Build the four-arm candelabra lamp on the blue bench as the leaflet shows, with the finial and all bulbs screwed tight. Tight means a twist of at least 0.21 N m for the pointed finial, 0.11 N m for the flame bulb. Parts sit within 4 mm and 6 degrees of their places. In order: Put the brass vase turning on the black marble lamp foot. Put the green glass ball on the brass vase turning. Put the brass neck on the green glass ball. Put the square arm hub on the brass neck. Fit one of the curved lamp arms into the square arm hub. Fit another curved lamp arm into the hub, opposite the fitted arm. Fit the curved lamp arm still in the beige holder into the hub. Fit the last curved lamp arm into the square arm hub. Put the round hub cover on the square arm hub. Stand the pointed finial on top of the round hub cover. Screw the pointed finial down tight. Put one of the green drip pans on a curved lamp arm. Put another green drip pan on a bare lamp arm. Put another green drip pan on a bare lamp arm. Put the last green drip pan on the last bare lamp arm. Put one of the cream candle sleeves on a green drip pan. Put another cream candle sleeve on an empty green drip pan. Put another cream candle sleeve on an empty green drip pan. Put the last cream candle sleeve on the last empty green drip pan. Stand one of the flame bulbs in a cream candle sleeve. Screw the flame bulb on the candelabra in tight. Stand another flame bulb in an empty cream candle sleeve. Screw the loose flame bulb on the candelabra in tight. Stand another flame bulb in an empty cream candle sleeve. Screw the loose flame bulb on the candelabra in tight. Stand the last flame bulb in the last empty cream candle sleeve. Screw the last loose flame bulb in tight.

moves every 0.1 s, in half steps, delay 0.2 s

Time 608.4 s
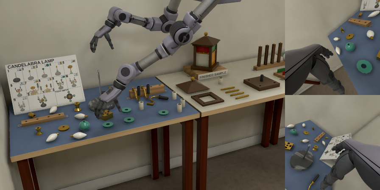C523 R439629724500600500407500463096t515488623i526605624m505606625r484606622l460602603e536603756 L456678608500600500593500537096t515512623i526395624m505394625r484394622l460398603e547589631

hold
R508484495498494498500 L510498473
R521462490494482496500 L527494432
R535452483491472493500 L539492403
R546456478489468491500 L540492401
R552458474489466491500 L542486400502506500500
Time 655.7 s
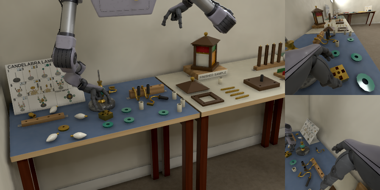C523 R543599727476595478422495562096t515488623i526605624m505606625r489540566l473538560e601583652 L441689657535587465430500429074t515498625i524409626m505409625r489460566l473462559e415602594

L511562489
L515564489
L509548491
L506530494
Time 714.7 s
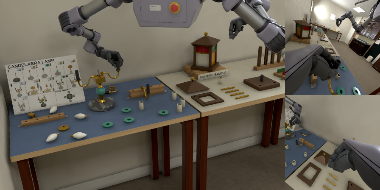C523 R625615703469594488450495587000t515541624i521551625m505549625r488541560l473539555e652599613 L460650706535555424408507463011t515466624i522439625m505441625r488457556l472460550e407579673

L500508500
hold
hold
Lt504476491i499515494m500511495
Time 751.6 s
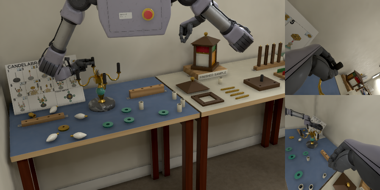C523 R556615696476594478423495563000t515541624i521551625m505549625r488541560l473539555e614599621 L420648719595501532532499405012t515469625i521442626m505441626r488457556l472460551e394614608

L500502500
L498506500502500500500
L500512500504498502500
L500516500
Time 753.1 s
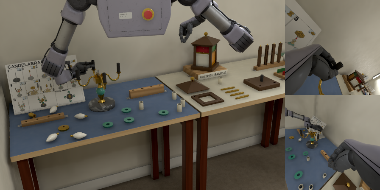C523 R556615696476594478423495563000t515541624i521551625m505549625r488541560l473539555e614599621 L420653720594501533533501406012t516469625i521442626m505441625r488457556l472460551e397616611

hold
Lt503474490i499517493m500510495
Lt501491497i500506498m500504498
Lt500501500i500499500m500499500
hold
Li500499500m500499500
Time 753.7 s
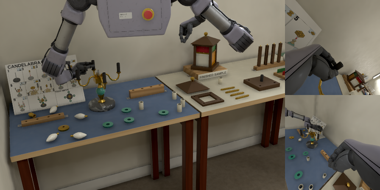C523 R556615696476594478423495563000t515541624i521551625m505549625r488541560l473539555e614599621 L420653720594502533533501406015t516471625i521441626m505441626r488457556l472460551e397616611

Lt500500499m500499500
Lt500502500i500497500m500497500
Lt500505500i501492499m500493500r500501503l500501502
Lt500507500i501489499m500491500r500502506l500501504
L496494502t500508500i501489499m500490500r500503507l500501504
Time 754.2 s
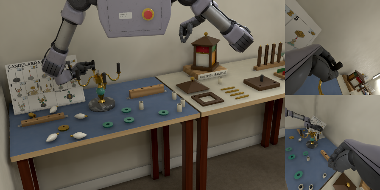C523 R556615696476594478423495563000t515541624i521551625m505549625r488541560l473539555e614599621 L420653720594501533533501406022t516473625i522437626m505437626r488457556l472460552e397616611

L474472506502504506500t500509500i501490500m500490500r500502506l500501505
L451448514505510514500t500510500i501491500m500490500r500501504l500501504
L438440527510516519500t500511500i501490500m500489500r500500503l500501503
L437446535512520525500t500511500i501490500m500489500l500501502
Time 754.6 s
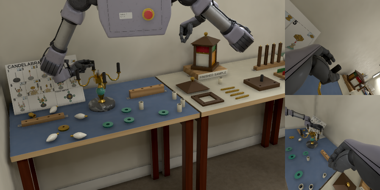C523 R556615696476594478423495563000t515541624i521551625m505549625r488541560l473539555e614599621 L415648721595505530530504405045t516484625i523423626m505424626r489460564l473462557e392613612

Rt501504499 L433458519512522529500
L431472489512522529500t500503500
Rt500503499 L440492456512522529500
L457508435514522529500
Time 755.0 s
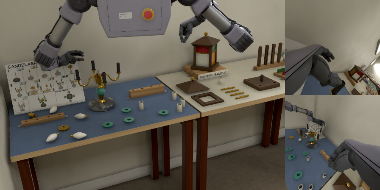C523 R556615696475594478423495563000t515541624i521552625m505549625r488541560l473539555e614599621 L401639723596522517514516402066t515494625i524414626m505413626r489460566l473463559e384605621

L472520426512522529500
L478526423512522529500
L482528421512524529500
L488530421512522527500
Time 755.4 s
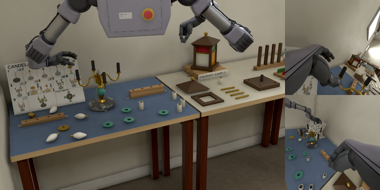C523 R556615696475594478423495563000t515541624i521551625m505549625r488541560l473539555e614599621 L394643708591542505493526404066t515494625i524413626m505413626r489460566l473463559e377600616

L492532420512522529500
L494534420512522529500
L496534420512524529500
L496534422512524527500
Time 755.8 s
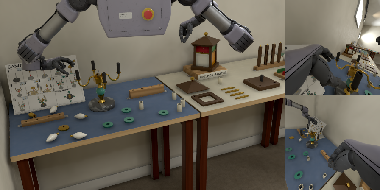C523 R556615696475594478423495563000t515541624i521551625m505549625r488541560l473539555e614599621 L391651691580560496472531409066t515494625i524413626m505413626r489460566l473463559e372595606

L498536422512522527500
Rt501504499 L498536424512522529500
L500538420512522529500
L502538420512522529500
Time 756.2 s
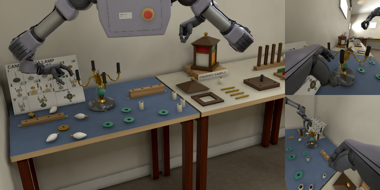C523 R556615696475594478423495563000t515541624i521551625m505549625r488541560l473539555e614599621 L391659675565576491452531418066t515494625i524413626m505413626r489460566l473463559e368589596

Rt500503499 L504540421512522529500
L504540421512524529500
L504540423512522527500
L504542421512522529500
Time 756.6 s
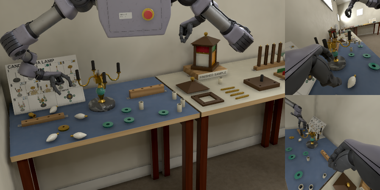C523 R556615696475594478423495563000t515541624i521552625m505549625r488541560l473539555e614599621 L390668658545588489433526430066t515494625i524413626m505413626r489460566l473463559e365581588

L504544423512522529500
L506546425512522529500
L506548425512522529500
L507550429512522529500
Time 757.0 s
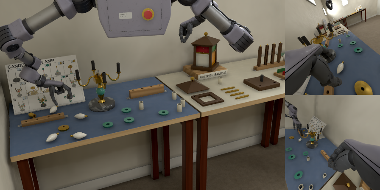C523 R556615696475594478423495563000t515541624i521551625m505549625r488541560l473539555e614599621 L391678642524597492419516444066t515494625i524413626m505413626r489460566l473463559e363575581

L507556435512522529500
L508556447512520527500
L506536467507512517500
L501512490
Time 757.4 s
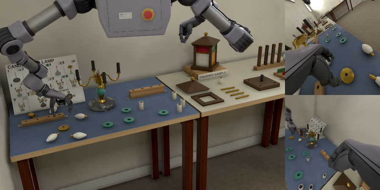C523 R556615696476594478423495563000t515541624i521551625m505549625r488541560l473539555e614599621 L391689628503600499409502459066t515494625i524413626m505413626r489460566l473463559e369579571

hold
hold
L500532498
L498562498498502500500
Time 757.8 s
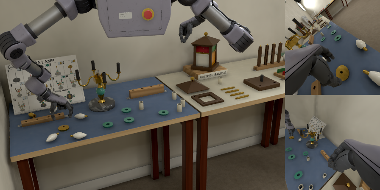C523 R556615696476594478423495563000t515541624i521551625m505549625r488541560l473539555e614599621 L391691627500600500408500460066t515494625i524413626m505413626r489460566l473463559e370580569

L504566500
L500548502
L498532500
L500520498
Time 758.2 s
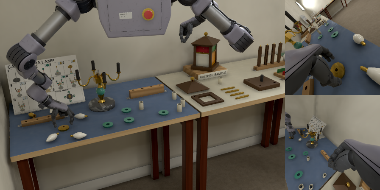C523 R556615696476594478423495563000t515541624i521551625m505549625r488541560l473539555e614599621 L391703627500600500408500461066t515494625i524413626m505413626r489460566l473463559e381594568

L500510498
hold
hold
hold
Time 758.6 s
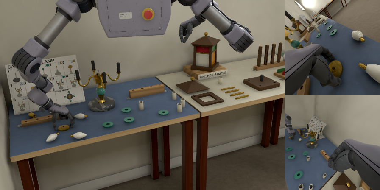C523 R556615696476594478423495563000t515541624i521551625m505549625r488541560l473539555e614599621 L391705627500600500408500461066t515494625i524413626m505413625r489460566l473463559e383597569

L500502500t500497500i500503500m500504500
Lt500493500i499506500m500507500
L498502500t500490500i499509500m500510500
Lt500489500i499510500m500512500
L498502500t500498500i500501500m500501500
Lt500495499i500502499m500501499r500500498l500500498
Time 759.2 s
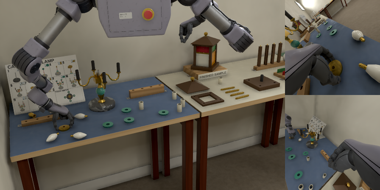C523 R556615696476594478423495563000t515541624i521551625m505549625r488541560l473539555e614599621 L391705627500600500408500461051t515486625i523421626m505420625r489460566l473463559e383597569

Lt500494499r500500497
Lt500492499i500505499m500503499l500500497
L500502500m500504500r500500497
Lr500500497l500500498
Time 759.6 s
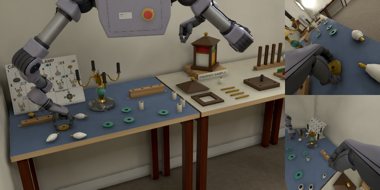C523 R556615696476594478423495563000t515541624i521551625m505549625r488541560l473539555e614599621 L391705627500600499408500461051t515486624i523421625m505420625r489460563l473463557e383597569

Li500505500l500500498
L500478502500498500500r500500497l500500498
L503438508500494500500
L510408519500492500500r500499497l500499498
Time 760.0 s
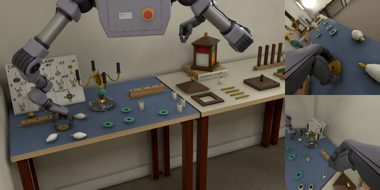C523 R556615696476594478423495563000t515541624i521551625m505549625r488541560l473539555e614599621 L391704627500600499408500461050t515486624i523421625m505420625r489460560l473463555e382596569

L523404534500488500500
L536414547500486498500
L540420555502486498500t501492500r500499499l500499499
L541426557502486498500
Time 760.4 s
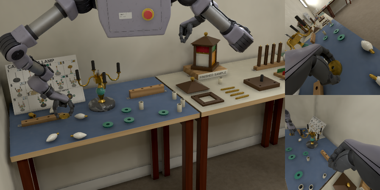C523 R556615696475594478423495563000t515541624i521551625m505549625r488541560l473539555e614599621 L395685633500600499412499453050t515486624i523421625m505421625r488459557l473462553e368578570

L541432557500486500500
L543434561500486500500
L545434565502484498500
L545434569502484498500
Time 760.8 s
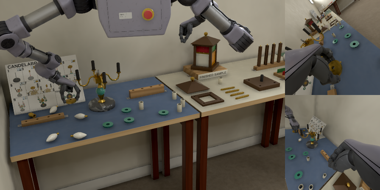C523 R556615696476594478423495563000t515541624i521551625m505549625r488541560l473539555e614599621 L404670646500600499417499445050t515486625i523421625m505421625r488458557l472461552e363570575

L545436569500484500500
L548438571500484500500
L550438574500484500500
L550442572502486500500
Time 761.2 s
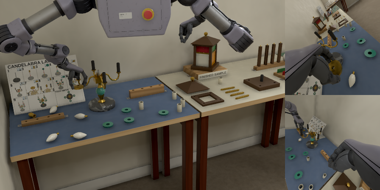C523 R556615696476594478423495563000t515541624i521551625m505549625r488541560l473539555e614599621 L413656661500600499424500435050t515486625i523421625m505421625r488458557l472461552e367579576

L552444574502486500500
L552450576500486500500
L552452578500484500500
L552468578500484500500
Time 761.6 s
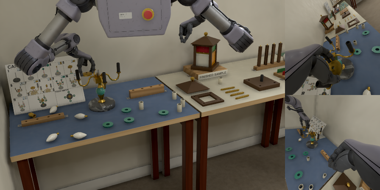C523 R556615696476594478423495563000t515541624i521551625m505549625r488541560l473539555e614599621 L424645676501600500431500428050t515486625i523421625m505421625r488458557l472461552e389608582

L550496574500486500500
L542512557500488500500
L520510527
hold
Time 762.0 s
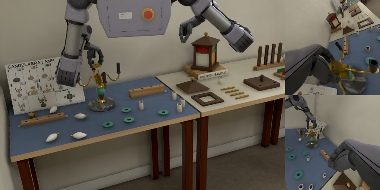C523 R556615696476594478423495563000t515541624i521551625m505549625r488541560l473539555e614599621 L434642691502600500439501421050t515486625i523421625m505421625r488458557l472461552e422626600

hold
Lt502492499r500499500l500499499
L500510500500500502500
L500526498498500504500
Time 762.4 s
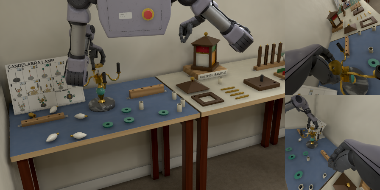C523 R556615696476594478423495563000t515541624i521551625m505549625r488541560l473539555e614599621 L434642692501600500440501420050t515486625i523421625m505421625r488458556l472461552e424626601

L500530496498500506500
L500520498
L498510500
L500506500
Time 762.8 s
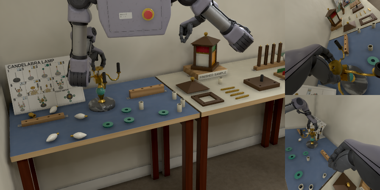C523 R556615696476594478423495563000t515541624i521551625m505549625r488541560l473539555e614599621 L434647692498600499440498420050t516486625i523421625m505421625r488457557l472460551e428627600

L500506500
L500508500
L500508500
L500510500
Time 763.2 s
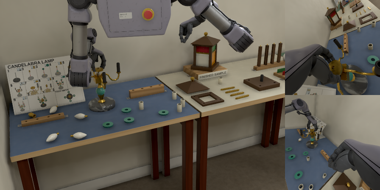C523 R556615696476594478423495563000t515541624i521551625m505549625r488541560l473539555e614599621 L434649692498600499440498420050t516486625i523421625m505421625r488457557l472460551e428627599

L500510500t499492499
L500510500
L500506500
hold
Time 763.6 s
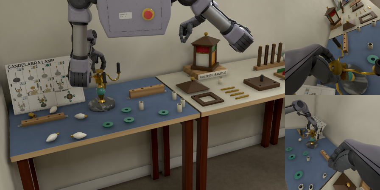C523 R556615696476594478423495563000t515541624i521551625m505549625r488541560l473539555e614599621 L434651692498600499440498420050t515485625i523421625m505420625r488457557l472460551e429627599

L500500500
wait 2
L500506500502500500500
L500512500
L500516498t502492499
L500516498
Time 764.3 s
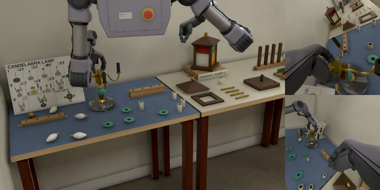C523 R556615696476594478423495563000t515541624i521551625m505549625r488541560l473539555e614599621 L434652692498600500440499420050t515485625i523421625m505420625r488457557l472460551e429627598

L500510500
L500504500
hold
hold
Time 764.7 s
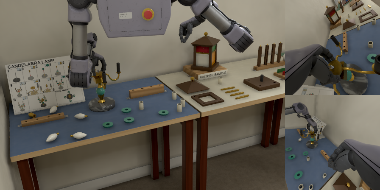C523 R556615696476594478423495563000t515541624i521551625m505549625r488541560l473539555e614599621 L434654692498600500440499420050t516485624i523421625m505421625r488457557l472460551e429627597

Lt500496500i500502500m500502500
Lt500501500i500501500m500501500
Li500499500m500499500
hold
Lt500501500i500498500m500498500
Lm500498500
Lt500505500i500495500m500495500
Lt500506500i501494500m500494500r500502504l500501504
Lr500501505
Li500497500r500501505l500501504
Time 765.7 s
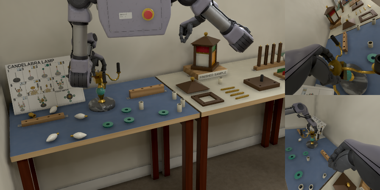C523 R556615696476594478423495563000t515541624i521551625m505549625r488541560l473539555e614599621 L434655692498600500440499420058t516490624i524417625m505416625r488457557l472460551e429627597

Lr500501505l500501504
Lr500501504l500501504
Lr500501503l500501503
Lt499500500
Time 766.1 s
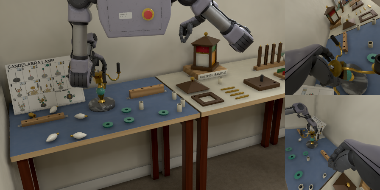C523 R556615696476594478423495563000t515541624i521551625m505549625r488541560l473539555e614599621 L434655692498600500440499420066t516493624i524413625m505413625r489459563l473462557e429627597

Lr500500501
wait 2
L495466508498492498500t500497500i500504500m500503500
L487434517496484498500t500493500i499507500m500507500
L476426528492474501500t500490500i499510500m500510500
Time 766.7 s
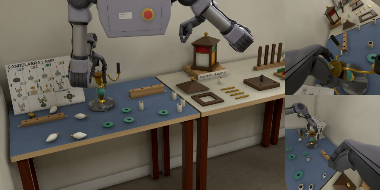C523 R556615696476594478423495563000t515541624i521551625m505549625r488541560l473539555e614599621 L433650692499600499443499418063t515492624i524415625m505414625r489460566l473462559e429627598

L466442531488466501500t500489500i499511500m500511500
L456454529486462499500t500498500i500501500m500501500
L446458526486462499500t501494499i500503499m500503499r500500498l500500498
L439466517488462501500t501500500i500502500m500502500r500501500l500500501
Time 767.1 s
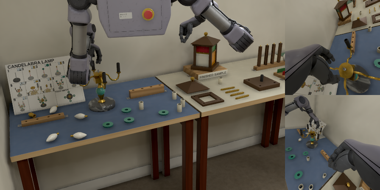C523 R556615696476594478423495563000t515541624i521551625m505549625r488541560l473539555e614599621 L427639698500600492461493408043t515482625i523425625m505424625r489460566l473462559e424626609

L435472509488462501500t500496500m500505500r500500501l500500501
L430480501488462501500t500498500i500501500m500501500r500500501l500500501
L429488495488462501500t499500500i500501500m500501500
L429496489488462501500t500499500
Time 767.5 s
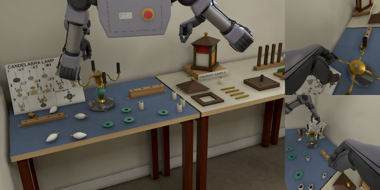C523 R556615696475594478423495563000t515541624i521551625m505549625r488541560l473539555e614599621 L414633699503599483487484402038t515480624i523427625m505427625r489460566l473462559e409621614

L429502483488462499500t500495500i500503500m500503500r500500499l500500499
L432508479488464499500t500499500i500501500m500501500r500500501l500500501
L434512477488464501500r500500501
L434516473488462501500i500499500l500500501
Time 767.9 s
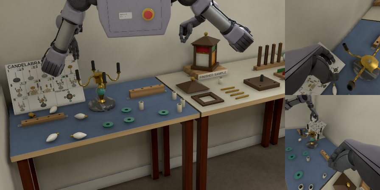C523 R556615696475594478423495563000t515541624i521551625m505549625r488541560l473539555e614599621 L399633696509597476514475404034t515477624i523428625m505428625r489460566l473462559e392613609

L436520471488462501500
L439522469488462499500
L441526466488462499500
L441526464488464501500
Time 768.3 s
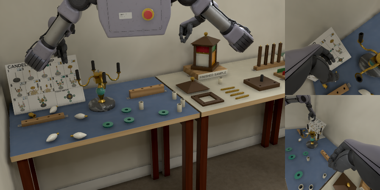C523 R556615696475594478423495563000t515541624i521551625m505549625r488541560l473539555e614599621 L386637690517594471540467414036t515479624i523428625m505428625r489460567l473462560e379603603

L445530462488464501500
L447532460488462499500
L447534458488462499500
L451534460488464501500
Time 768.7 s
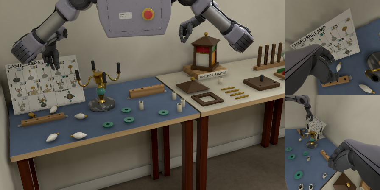C523 R556615696475594478423495563000t515541624i521551625m505549625r488541560l473539555e614599621 L373644681527591468563459434036t515479624i523428625m505428625r489460567l473462560e369591597

L455538457486462501500
L458538455486462501500
L458540453488462501500
L462542453488464501500
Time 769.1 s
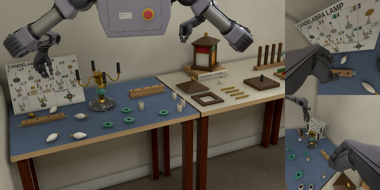C523 R556615696476594478423495563000t515541624i521551625m505549625r488541560l473539555e614599621 L365651672535588468577454455036t515479624i523428625m505428625r489460567l473462560e366585594

L468544452488462499500
L472546452488462499500
L476546450488464501500
L482548449486462501500
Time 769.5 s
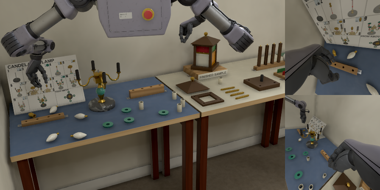C523 R556615696476594478423495563000t515541624i521551625m505549625r488541560l473539555e614599621 L358660663543585471585451482036t515479624i523428625m505428625r489460567l473462560e366584591

L488550447486462501500
L494550448488464501500
L500552448488464501500
L508552449488462499500
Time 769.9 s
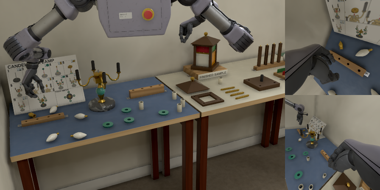C523 R556615696476594478423495563000t515541624i521551625m505549625r488541560l473539555e614599621 L356670652550583476586450510036t515479624i523428625m505428625r489460567l473462560e369589588

L515546455488466499500
L510530471492478501500
hold
L500500500
